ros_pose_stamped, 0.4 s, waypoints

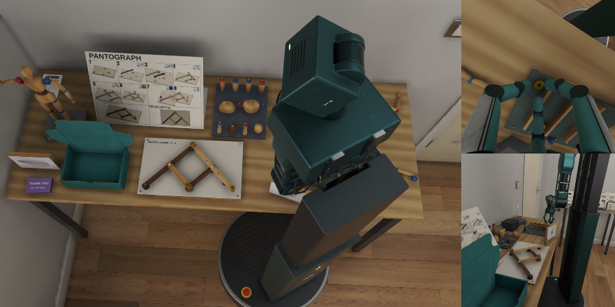R 9 -332 848, 0 0 -100, 58 82 0, 29, tips 0 -23 152, 19 11 153, -20 11 152. Base. Camera -245 355 2328, 36 -19 -92, -48 -88 0
pose: {position: {x: 0.0086, y: -0.3324, z: 0.8480}, orientation: {x: -0.302, y: -0.953, z: 0.000, w: 0.001}}
gripper: {position: 0.0287}
thumb: {thumb_x: 0.0000, thumb_y: -0.0229, thumb_z: 0.1523}
index: {index_x: 0.0193, index_y: 0.0112, index_z: 0.1526}
middle: {middle_x: -0.0198, middle_y: 0.0114, middle_z: 0.1525}
base: {forward: 0.0000, left: 0.0000, turn_left: 0.000}

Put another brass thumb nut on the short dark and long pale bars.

pose: {position: {x: 0.0067, y: -0.3346, z: 0.8242}, orientation: {x: -0.303, y: -0.953, z: 0.002, w: 0.000}}
gripper: {position: 0.0282}
thumb: {thumb_x: 0.0000, thumb_y: -0.0225, thumb_z: 0.1525}
index: {index_x: 0.0191, index_y: 0.0114, index_z: 0.1527}
middle: {middle_x: -0.0199, middle_y: 0.0113, middle_z: 0.1525}
